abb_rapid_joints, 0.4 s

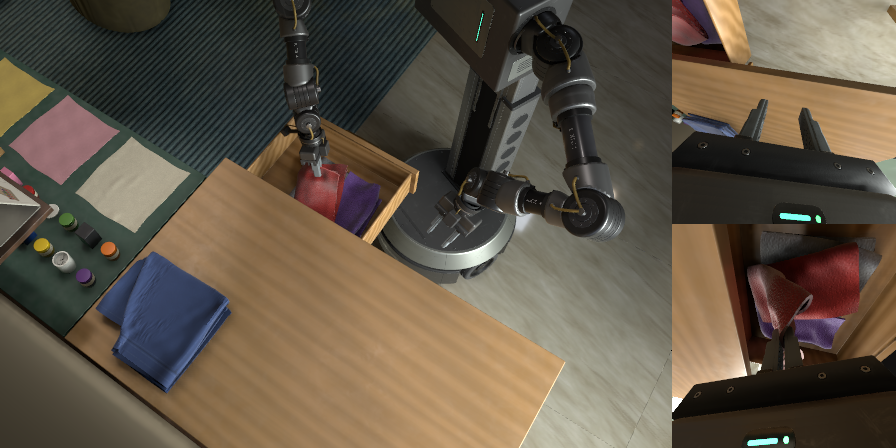R joints 77 10 -124 77 -36 -1 24, 530 -59 846, 5 27 -96, -71 -67 -23, 4. L joints 74 66 -120 133 -28 -55 -40, 394 341 944, 49 -4 -87, -18 97 -15, 44. Torso joints 879. Base. Camera 987 853 2482, -22 -40 -89, -85 53 -3
T_ROB_R: MoveAbsJ [77.5,10.1,-124.3,77.2,-36.1,-1.5,24.0], vmax, fine, tool0;
T_ROB_R: g_MoveTo 4.3;
T_ROB_L: MoveAbsJ [74.0,65.7,-120.2,132.9,-28.0,-54.9,-39.8], vmax, fine, tool0;
T_ROB_L: g_MoveTo 44.2;
Set_torso [878.6];
Set_base [0.0,0.0,0.0];

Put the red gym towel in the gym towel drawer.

T_ROB_R: MoveAbsJ [73.8,13.4,-122.5,78.5,-34.8,-4.9,17.8], vmax, fine, tool0;
T_ROB_R: g_MoveTo 2.9;
T_ROB_L: MoveAbsJ [74.0,65.6,-120.2,132.9,-28.0,-55.0,-39.7], vmax, fine, tool0;
